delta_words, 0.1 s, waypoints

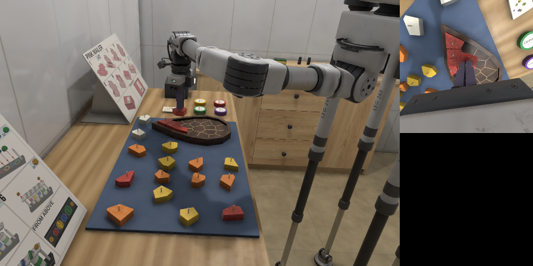R -50 421 1000, 1 100 0, 35 -1 93, 2. Base. Camera 531, 2 47 88, 100 -5 0

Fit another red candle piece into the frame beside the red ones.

R left 4 down 14 away 13 cw 11 close 2 B500500500
